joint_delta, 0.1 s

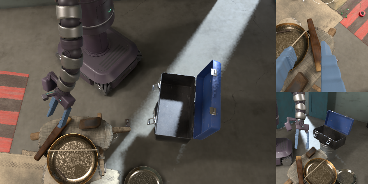R joints 68 24 -14 18 -49 10 -85, 324 -622 562, -17 -52 -84, -99 8 15, 66. Torso joints 21. Camera 1014 -798 1938, -28 36 -89, 77 63 1

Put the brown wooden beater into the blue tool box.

R544509472497445491520500
